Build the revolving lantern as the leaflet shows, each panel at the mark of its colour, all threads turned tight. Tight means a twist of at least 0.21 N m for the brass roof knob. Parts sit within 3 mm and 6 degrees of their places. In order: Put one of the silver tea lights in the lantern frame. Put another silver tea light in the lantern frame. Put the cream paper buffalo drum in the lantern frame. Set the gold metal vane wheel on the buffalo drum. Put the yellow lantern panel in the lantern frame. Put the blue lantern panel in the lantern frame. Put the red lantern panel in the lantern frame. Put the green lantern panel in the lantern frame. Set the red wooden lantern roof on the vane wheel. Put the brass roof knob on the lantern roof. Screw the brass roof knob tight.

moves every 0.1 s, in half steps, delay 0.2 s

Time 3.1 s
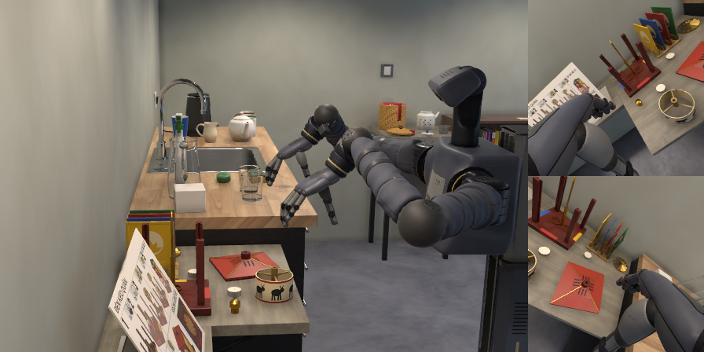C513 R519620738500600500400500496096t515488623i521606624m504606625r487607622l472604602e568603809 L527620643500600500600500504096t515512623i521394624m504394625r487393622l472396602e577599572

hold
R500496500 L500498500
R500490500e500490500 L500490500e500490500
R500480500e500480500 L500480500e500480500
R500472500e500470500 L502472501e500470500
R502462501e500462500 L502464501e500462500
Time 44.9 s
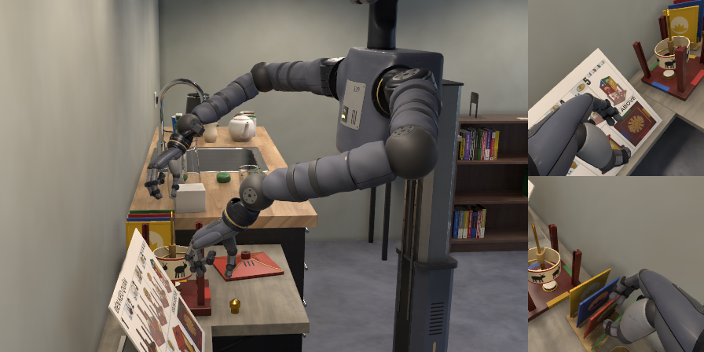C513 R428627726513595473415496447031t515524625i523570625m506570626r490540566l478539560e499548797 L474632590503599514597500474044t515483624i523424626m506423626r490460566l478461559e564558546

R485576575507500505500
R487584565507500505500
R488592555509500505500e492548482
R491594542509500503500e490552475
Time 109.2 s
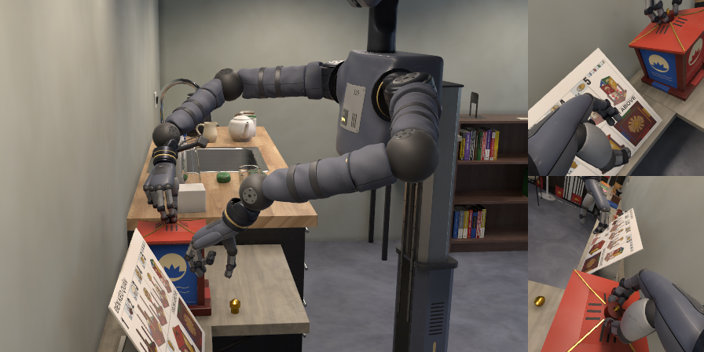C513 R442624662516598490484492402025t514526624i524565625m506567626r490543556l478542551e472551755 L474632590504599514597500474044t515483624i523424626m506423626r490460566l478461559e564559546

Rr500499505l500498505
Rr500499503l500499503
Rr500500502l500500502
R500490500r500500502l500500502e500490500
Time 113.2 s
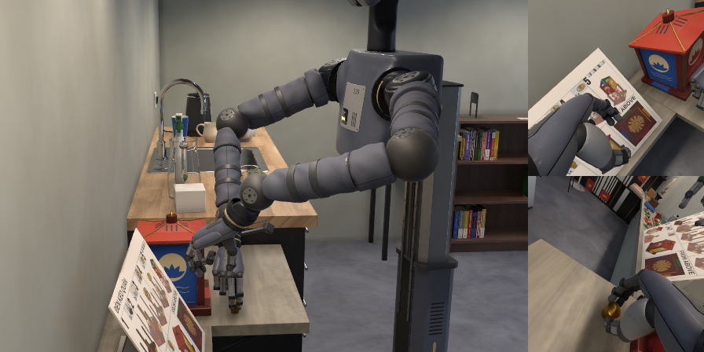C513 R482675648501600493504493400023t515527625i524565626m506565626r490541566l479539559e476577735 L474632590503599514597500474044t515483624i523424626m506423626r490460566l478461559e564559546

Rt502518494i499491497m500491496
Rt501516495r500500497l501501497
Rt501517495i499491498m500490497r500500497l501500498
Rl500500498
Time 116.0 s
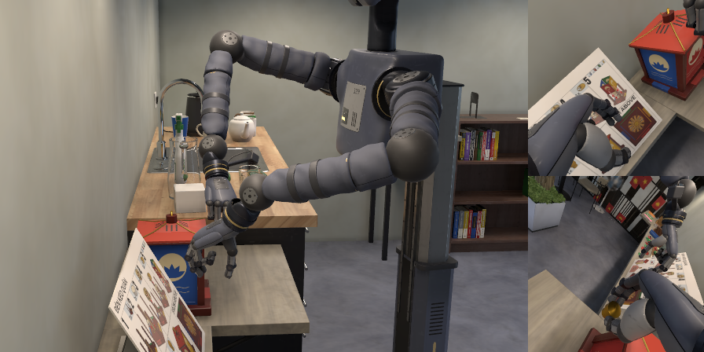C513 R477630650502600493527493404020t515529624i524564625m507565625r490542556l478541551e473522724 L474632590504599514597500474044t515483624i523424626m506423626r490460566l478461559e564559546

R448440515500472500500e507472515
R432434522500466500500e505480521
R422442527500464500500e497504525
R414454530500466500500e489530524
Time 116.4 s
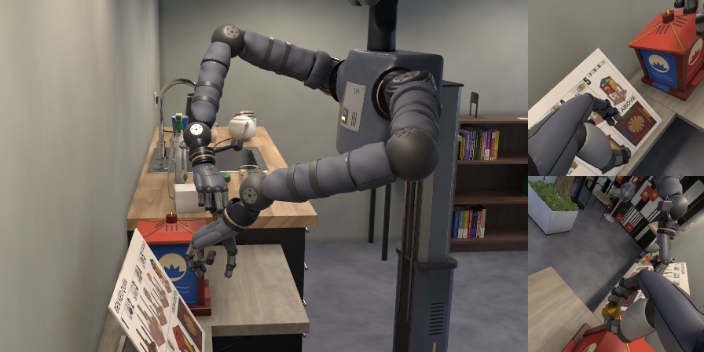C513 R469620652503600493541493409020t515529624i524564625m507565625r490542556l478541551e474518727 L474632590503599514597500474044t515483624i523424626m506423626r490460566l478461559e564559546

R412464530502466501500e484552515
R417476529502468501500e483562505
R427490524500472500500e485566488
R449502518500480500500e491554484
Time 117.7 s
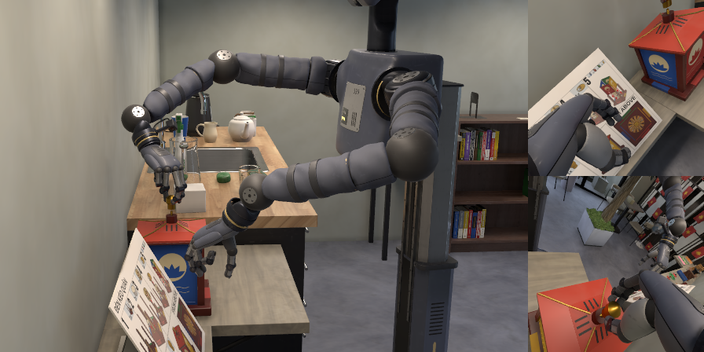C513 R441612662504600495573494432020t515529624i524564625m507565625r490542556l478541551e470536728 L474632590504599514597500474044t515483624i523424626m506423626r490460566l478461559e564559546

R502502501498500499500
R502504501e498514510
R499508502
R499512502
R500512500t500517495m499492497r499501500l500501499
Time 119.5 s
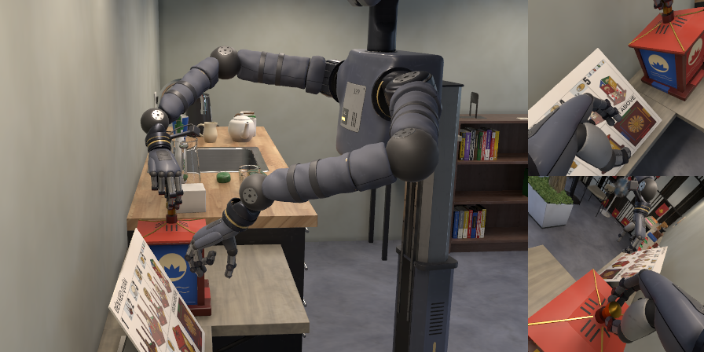C513 R442615662501600493527493404020t513529624i524564625m506565625r490543556l478542551e471532745 L474632590504599514597500474044t515483624i523424626m506423626r490460566l478461559e564559546

Rt501497500i500503500m500502500
Rt501496500i500504500m500504500
Rt501495500i500506500m500505499r500498503l500498503
Rt501496501m500504500r501497504l500499503
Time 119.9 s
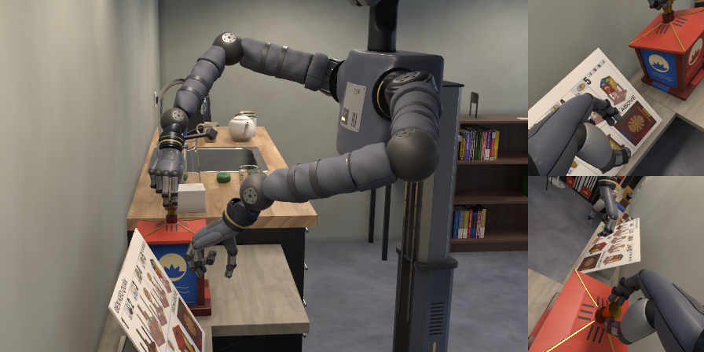C513 R442615662498600493495493400025t514526624i524566625m506567625r490543556l478542551e473524747 L474632590503599514597500474044t515483624i523424626m506423626r490460566l478461559e564559546

Ri499503500r500500505l501498506
R501498498500490500500r500500503l501499503
R501498498500474500500r500500502l501498503
R497500501500450500500r500500502l501499503
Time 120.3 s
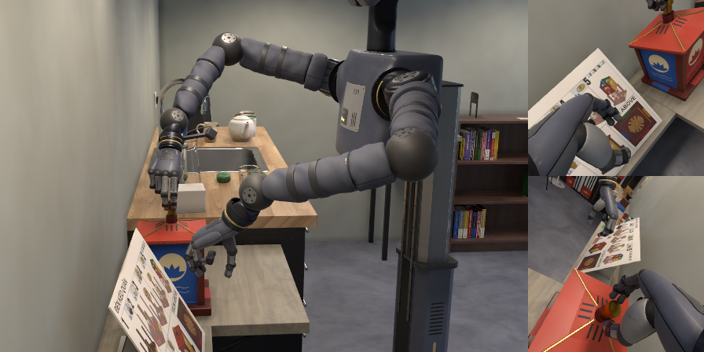C513 R442615662498600493495493400036t515521624i524572625m506572625r490541560l478540554e473524747 L474632590504599513597500474044t515483624i523424626m506423626r490460566l478461559e564559546

R495502502501424498500r500500502
R496502501501408498500t500506500i500493500m500492500r500499504l500500502
R499500497501402498500i500490500m500490500r500499503e489552407
R501500496501412498500t500506500i500496500m500495500
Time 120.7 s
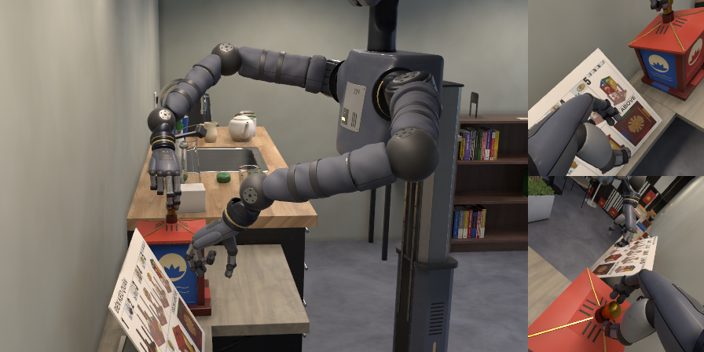C513 R441615663501600493530493405036t515521625i524572625m506573625r490541563l479539558e471533745 L474632590503599513597500474044t515483624i523424626m506423626r490460566l478461559e564559546

R501498498502436501500t500505500i500502500m500501500
R501498503502462501500t500503499i500498500m500498499
R501498504500484500500t501510497i499494499m500494498r500500498l500501499
Rt501517495i499489498m500490497r500500497l501500497
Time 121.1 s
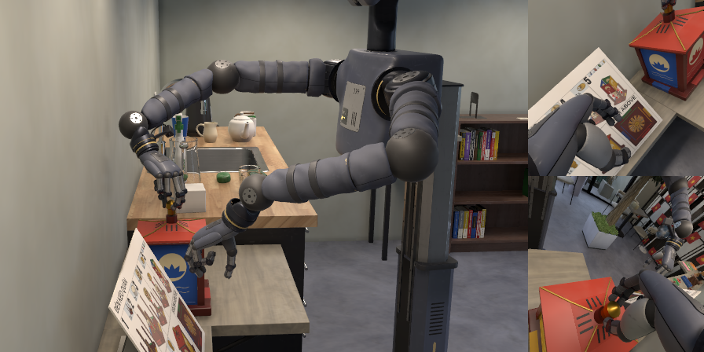C513 R441615662505600495580493440025t515527625i524567625m506566626r490540566l479539559e470543727 L474632590504599514597500474044t515483624i523424626m506423626r490460566l478461559e564559546

Rt502519494i499490497m500490496r500500497l501501497
R502500501502510501500t502519494i499490497m500489496r500500497
R501500503502526501500r500500497l501500498
R501500503500550500500r500500497l500500498
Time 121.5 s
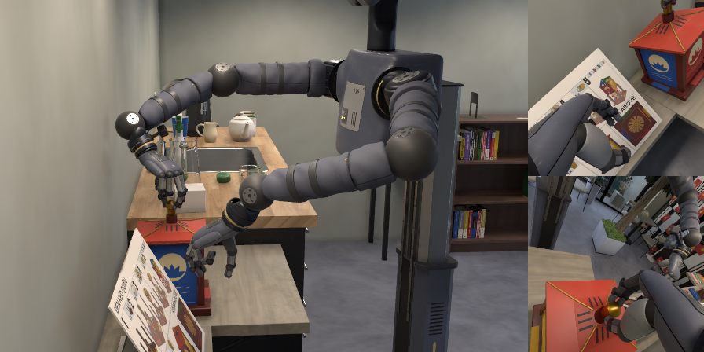C513 R441615662506600495584493446021t515529624i524565625m506565625r490540563l479539557e470544724 L474632590504599514597500474044t515483624i523424626m506423626r490460566l478461559e564559546

R501500503500576500500r500500497l500500498
R501498503498594499500
R503498503498600499500r500501497l500501498e514436579
R503498503498588499500t501509498i499496499m500495498r500500499l500500499
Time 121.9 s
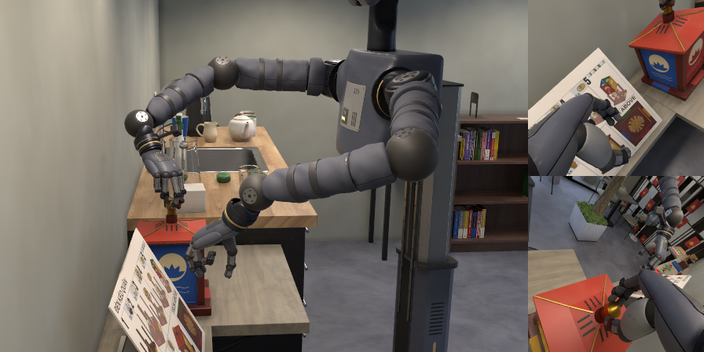C513 R441615662504600495560494420020t515529624i524564625m506564625r490540560l479540554e470539736 L474632590503599514597500474044t515483624i523424626m506423626r490460566l478461559e564559546

R501498503500564500500t501500500i500499500m500499500r500500501l500500501
R501498503500530500500t501498500i500501500m500501500
R499500502500492500500t501497500i500503500m500502500
R499500502500454500500t500497500i500504500m500503500
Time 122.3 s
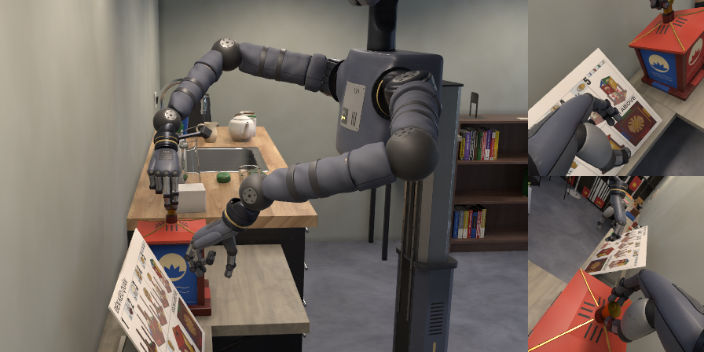C513 R442615662500600493503493400022t514528624i524565625m506565625r490540559l479540553e472527747 L474632590504599514597500474044t515483624i523424626m506423626r490460566l478461559e564559546

R497500501500424500500t500495500i500506500m500506499r500500502l500500501
R496502499500406500500t501502500i499499500m500498499r500500506l500499505
R497502497500402500500t501510498i499494499m500493498r500500505l501499504
R501500496500414500500t502518496i499489498m500489498r500501500l501500500
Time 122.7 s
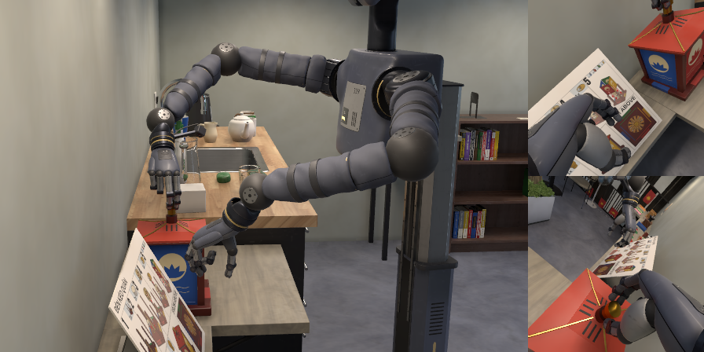C513 R441615663502600493530493405030t514524624i524569625m506570625r490540560l478540554e471533745 L474632591503599513597500474044t515483624i523424626m506423626r490460566l478461559e564559546

R503498499500436500500t502519494i499489497m500489497r500500497
R502498501500460500500m500492497
Rt501518494r500500497l500500498
Rl500501498
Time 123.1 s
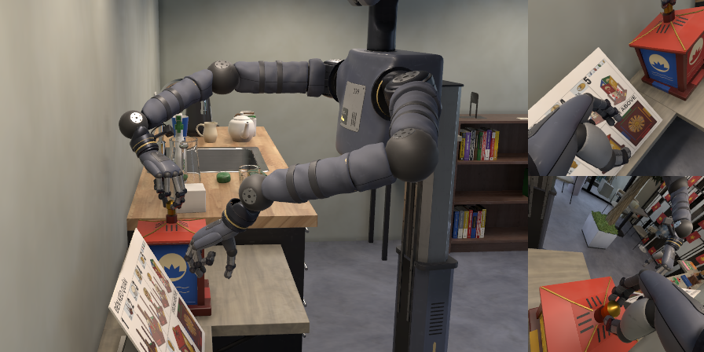C513 R441615662505600495579493440021t516529624i524566625m506565625r490540563l479540556e470543727 L474632590504599514597500474044t515483624i523424626m506423626r490460566l478461559e564559546

Rr500500497l500501498
R504498501503510499500t501517495r500500497l500501498
R503498503503526499500
R503498503500550500500r499501498l500501498
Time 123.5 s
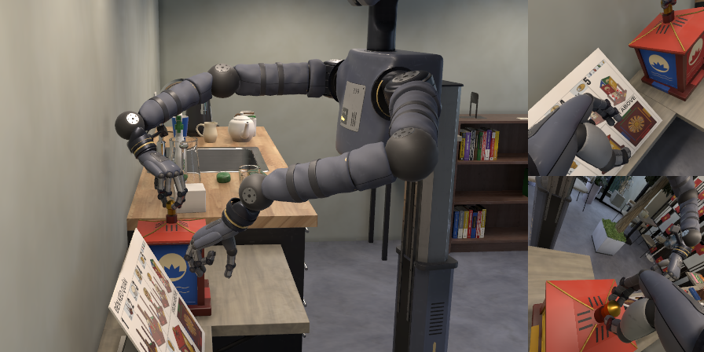C513 R441615662506600495584493446020t516530623i524566625m506565625r491540560l479540554e470545724 L474632590504599514597500474044t515483624i523424626m506423626r490460566l478461559e564559546

R503498503499576502500e501456592
R503498503500594500500
R504498501498600499500r500502499
R504498501498588499500t502509498i499496499m500495499r500501500
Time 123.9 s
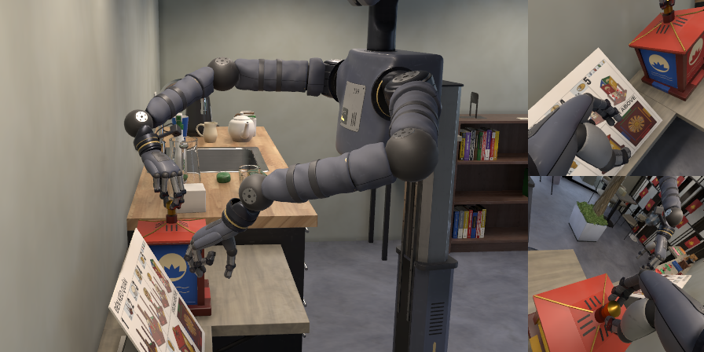C513 R441615662504600495560494420020t514530624i524565625m506565625r490541557l478542552e470539736 L474632590504599514597500474044t515483624i523424626m506423626r490460566l478461559e564559546

R504498501497564501500t501500500i499500500m500499500r500499500
R502498501499540502500t501498500i500502500m500501500
R502498501500518500500t501497500i500503500m500502500
Rt501497500i500504500m500503500
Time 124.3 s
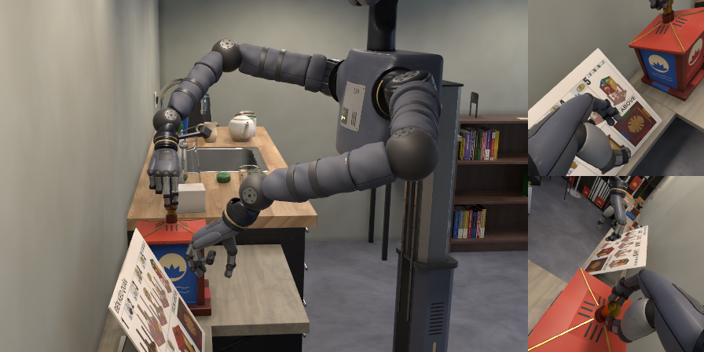C513 R441615662500600493503493400022t513529624i524566625m506566625r490542557l478542552e472528748 L474632590504599514597500474044t515483624i523424626m506423626r490460566l478461559e564559546

Rt501495500m500505500r500500502l500499501
Ri500503500r500499504l500500503
Rr500500507l500499504
R498500499500486500500t500498500l500499502
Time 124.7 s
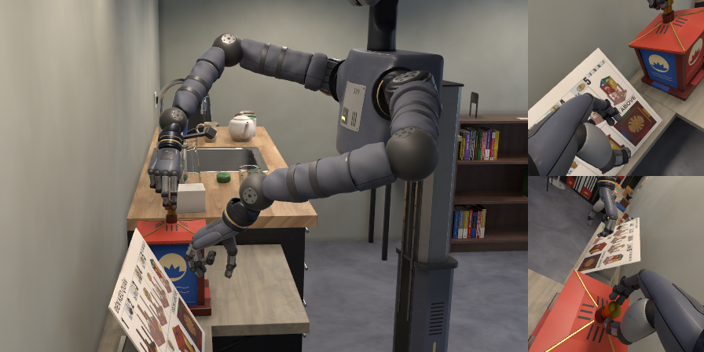C513 R442615662500600493495493400030t514525624i524570625m506570625r490540557l478541552e473525747 L474632590504599514597500474044t515483624i523424626m506423626r490460566l478461559e564559546

R498500499500468500500l501498504
R498502499500440500500r500500502
R498502499500416500500t501502500i500498500m500498500r500500502l501499504
R498502499500404500500t501510500i500491500m500490500r500500502
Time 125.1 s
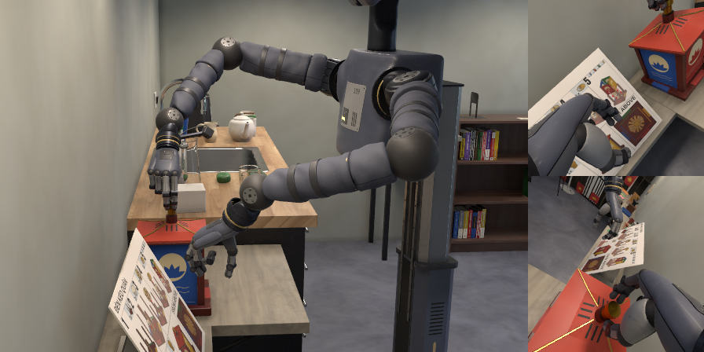C513 R442615662500600493506493400035t514522624i524572625m506572625r490540564l478540556e472529748 L474632590503599514597500474044t515483624i523424626m506423626r490460566l478461559e564559546

R499500497500404500500t501503500i499499500m500498500r500500501l500500501
R501498496501420498500t500499500i500499500m500499500
R503500499501442498500t500502501
R502498501500468500500t500503500i500501500
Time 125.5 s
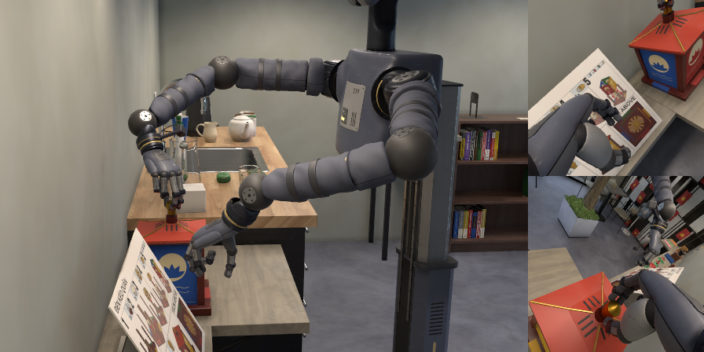C513 R441615662504600494566493425025t515528624i524568625m506567626r490540566l479539559e469542735 L473632590504599513597500474044t515483624i523424626m506423626r490460566l478461559e564559546

Rt500504500i500501500
R501500504t500505499i499498500m500497499
Rt501512497i499493499m500494498r500500497l500501498
R502500501502514501500t502518494i499490498m499491497l501500497e496486516
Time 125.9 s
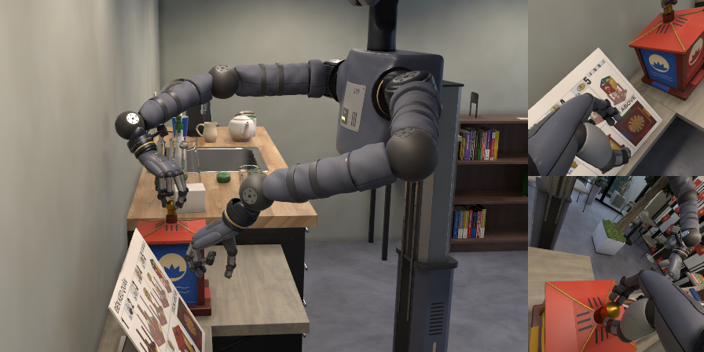C513 R441615662506600495584492446027t515527625i524569625m506568625r490540566l479539559e470545724 L474632590504599514597500474044t515483624i523424626m506423626r490460566l478461559e564559546

R503500499502532501500t502518494m499491497r500500497l501501497
R502500501500560500500t501514496i499494499m500493498r500500497l501501498
R502500501498584499500t501512497i499495499r500500497l500500498
R504498501500596500500r500500497l500500498
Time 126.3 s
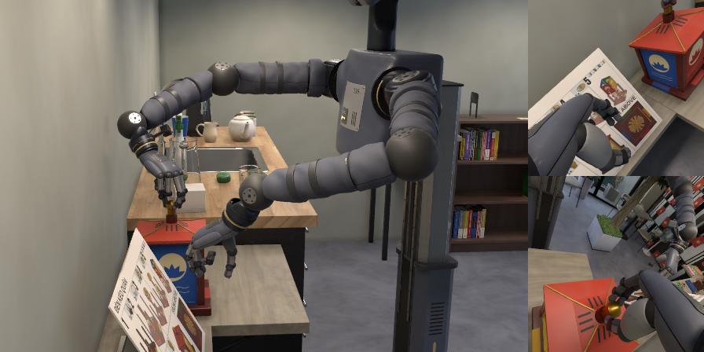C513 R441616662505600496577494437021t515530624i524565625m506566625r490540563l479539557e470543728 L474632590504599514597500474044t515483624i523424626m506423626r490460566l478461559e564559546

R504498501500598500500t501512497m500495499e513436569
R502500501497580501500t501505499i500498499m500497499r500501500
R502498501497556501500t501500500i500501500m500500499r500500502l500500501
R500498500500518500500t501498500i500502500m500502500
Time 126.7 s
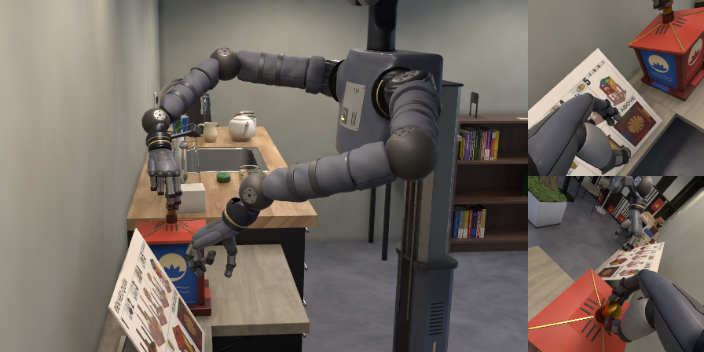C513 R442615662502600494522494403021t514529624i524565625m507566625r490540560l479540554e471533746 L474632591504599513597500474044t515483624i523424626m506423626r490460566l478461559e564559546

R498500499502480501500t501497500i500503500m500503500r500500501
R498502499502442501500t501496500i500504500m500504500
R498502499500416500500t500502500i500498500m500498500r500500505l500499505
R496500501500404500500t500505500i500496500m500495500
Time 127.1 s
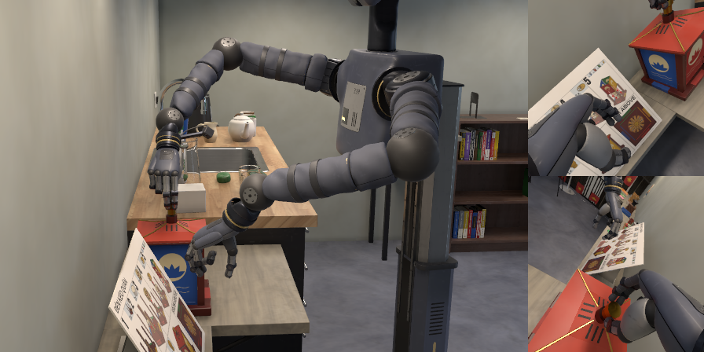C513 R442615662500600493506493400026t515527624i524567625m507568625r490540562l479540555e472529748 L474632590503599514597500474044t515483624i523424626m506423626r490460566l478461559e564559546

R496500499500402500500t500505500
R501500498500420500500t501500500i499500500m500499500r500500501
R503500499501444498500t501506498i499496499m500498499r500500499l501500499
R502498501501468498500t501515496i499493498m500495498r500500497l501500497
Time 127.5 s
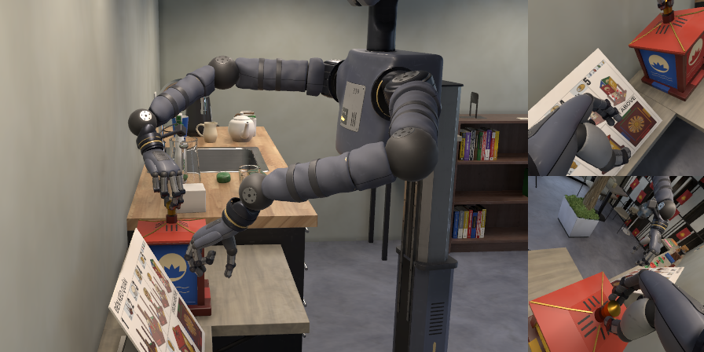C513 R441615662504600495566493425023t515529624i524567626m507567626r490540566l478539560e469542734 L474632590504599513597500474044t515483624i523424626m506423626r490460566l478461559e564559546

Rt500520494i499491498m499492497
Rr500500497l501500497
Rt500517495m500492497r500500497l501500497
R502500501500514500500t500513496i500494498m500494498r500500497
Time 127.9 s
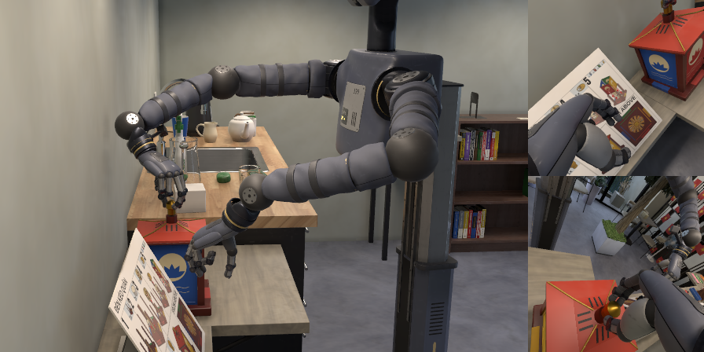C513 R441615662506600496584492446021t516529624i523566625m506566625r490540564l479539558e470546724 L474632590504599513597500474044t515483624i523424626m506423626r490460566l478461559e564559546

R502500501499532502500r500500497l500500498
R504500501499560502500t500513496r500500497l500500498e498464576 Le500498500
R501500503500584500500i499495499l500501498
R501498503500596500500t501514496r500501498l500501498
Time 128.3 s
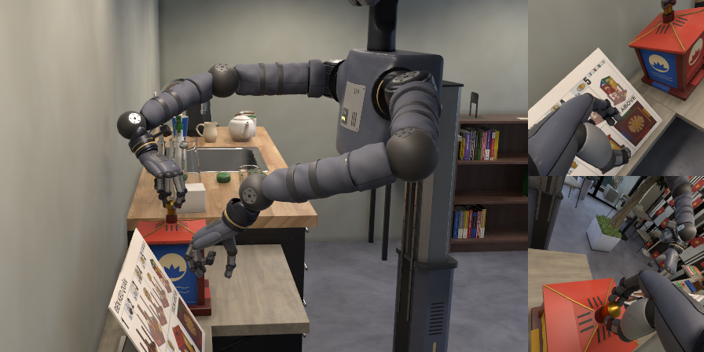C513 R441615662505600495577493437021t515529624i524565625m506565625r491540560l479539555e470544729 L474632590503599514597500474044t515483624i523424626m506423626r490460566l478461559e564559546

R502498501500596500500t501512497m500495498
R502498501498580499500t501505499i500498499m500497499l500499500
R502498501497558501500t500499500i500500499m500500499r500499501l500499501
R500498500499532502500t501498500i500502500m500501500
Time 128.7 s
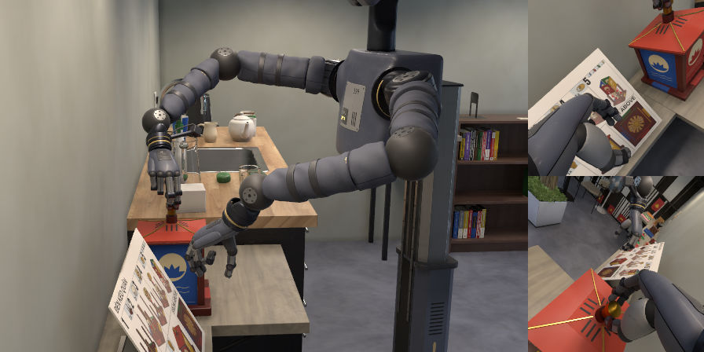C513 R441615662502600494523494403021t514530624i524565625m506566625r491541558l479540552e471533746 L474632590504599514597500474044t515483624i523424626m506423626r490460566l478461559e564559546

R500498500500512500500t501497500i500503500m500502500
Rt501496500i500504500m500504500
Rt501495500i500504500m500505500r500500502l500500502
Rm500503500
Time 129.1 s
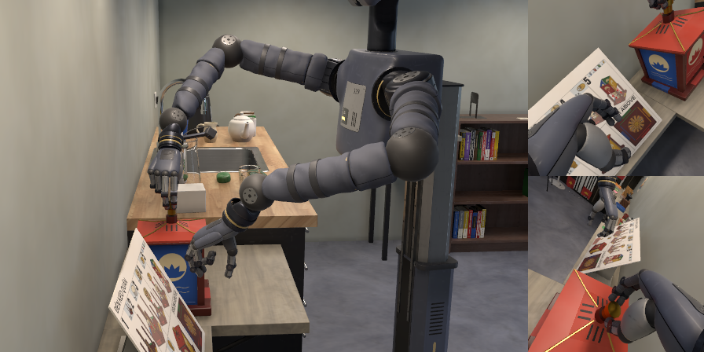C513 R442615662500600493495493400025t514527624i524567625m506568625r491540559l479539553e473526748 L474632590504599514597500474044t515483624i523424626m506423626r490460566l478461559e564559546

R500500500500496500500r499501504l500500504
R500500500500480500500i500501500r499501504
R500502500500460500500t500499500l500500503
R498502499500434500500r500500502
